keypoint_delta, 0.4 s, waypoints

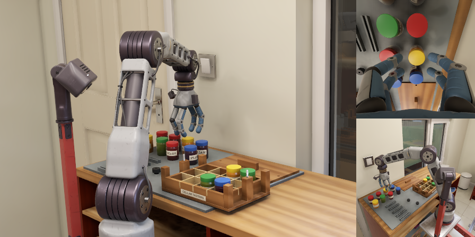R 12 501 2013, 0 100 -1, 73 0 69, 52, tips 18 -34 146, 18 34 146, -18 33 146, -18 -34 146. Base. Camera 601, -1 22 98, 100 5 0

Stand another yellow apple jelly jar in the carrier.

R498510504498500499504499505t500500500i500501500m500500500r500500500 B500500500
